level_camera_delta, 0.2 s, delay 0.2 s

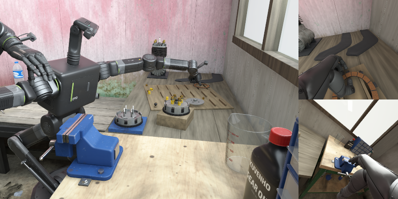R -367 238 821, 30 94 -17, 82 -35 -46, 96, tips 15 -12 123, 21 106 124, 4 106 125, -13 107 122, -28 104 102. L 390 527 1782, 44 89 8, 12 3 -99, 17, tips 17 -24 106, 17 -70 108, 6 -43 74, -10 -40 66, -21 -39 59. Base. Camera 541, 1 34 94, 100 -2 0

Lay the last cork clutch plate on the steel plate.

R500500500500500500500 L500500500500500500492t501495500i500507500m500500499r500500500l500500499 B500500500
